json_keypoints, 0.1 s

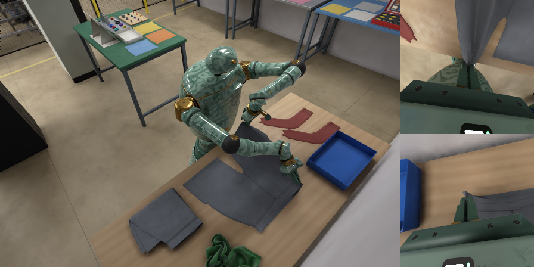R 670 1 888, 65 -1 -76, 1 -100 2, 4. L 301 10 1050, -20 1 -98, -1 -100 0, 4. Base. Camera 802 -728 1975, -52 41 -75, 67 74 -6
{"right": {"points": [591.7, 2.3, 979.3, 669.7, 13.3, 888.0, 669.9, -10.8, 888.5]}, "left": {"points": [324.6, 9.5, 1167.3, 300.9, -1.8, 1049.6, 301.2, 22.1, 1049.7]}, "base": [0.0, 0.0, 0.000]}

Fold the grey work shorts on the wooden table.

{"right": {"points": [591.9, 2.1, 980.4, 670.0, 11.8, 889.2, 670.1, -10.0, 889.6]}, "left": {"points": [324.6, 6.5, 1169.3, 300.8, -4.3, 1051.6, 301.1, 17.9, 1051.6]}, "base": [0.2, 0.2, 0.000]}
